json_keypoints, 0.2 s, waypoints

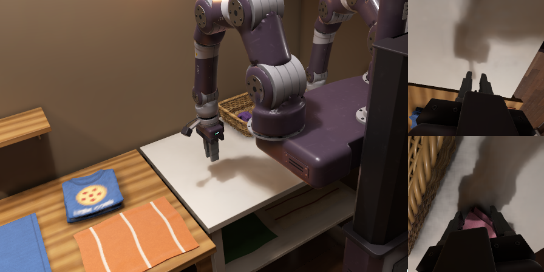R 431 -288 13, 5 -2 -100, -72 -70 -2, 64. L 385 196 101, 1 0 -100, -100 -1 -1, 21. Base. Camera -542 664 806, 77 -37 -52, -49 -87 -10
{"right": {"points": [425.8, -286.0, 133.2, 461.2, -259.2, 14.1, 401.2, -317.6, 12.5]}, "left": {"points": [384.0, 195.7, 221.0, 364.4, 195.3, 100.9, 405.0, 195.7, 101.1]}, "base": [0.0, 0.0, 0.000]}

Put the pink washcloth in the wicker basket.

{"right": {"points": [426.4, -284.3, 130.2, 458.8, -260.3, 11.3, 405.9, -311.6, 9.4]}, "left": {"points": [386.1, 195.5, 220.5, 365.5, 195.5, 100.5, 406.1, 196.0, 100.4]}, "base": [0.0, 0.1, 0.001]}
